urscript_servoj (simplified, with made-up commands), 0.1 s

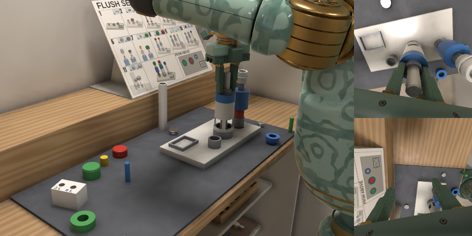R joints 124 20 -115 70 152 -105 138, 560 -148 298, -1 0 -100, -88 -47 1, 68. L joints 108 24 -102 114 125 -95 102, 390 62 174, 0 0 -100, -25 -97 0, 30. Torso joints 352. Base. Camera -264 810 483, 70 -61 -38, -66 -75 1
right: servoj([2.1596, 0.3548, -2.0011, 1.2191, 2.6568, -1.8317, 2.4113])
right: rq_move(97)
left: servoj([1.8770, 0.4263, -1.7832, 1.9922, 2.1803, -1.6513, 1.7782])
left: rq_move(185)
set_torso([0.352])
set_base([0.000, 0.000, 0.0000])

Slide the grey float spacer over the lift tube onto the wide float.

left: servoj([1.8764, 0.4270, -1.7831, 1.9917, 2.1800, -1.6513, 1.7770])
left: rq_move(150)
set_base([0.000, 0.000, -0.0002])
